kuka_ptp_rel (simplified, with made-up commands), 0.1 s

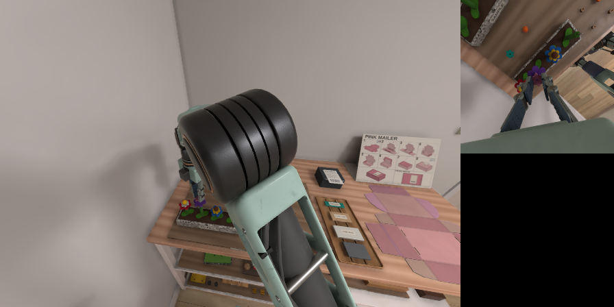R joints -63 31 -21 92 12 59 64, 386 385 205, 1 0 -100, -43 -90 -1, 22. Torso joints 386. Base. Camera 5 156 719, 79 19 -58, 24 -97 0

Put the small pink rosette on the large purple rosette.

PTP_REL {A1 0.06, A2 0.21, A3 0.07, A4 0.09, A5 0.07, A6 -0.29, A7 -0.06}
GRIP(19.0)
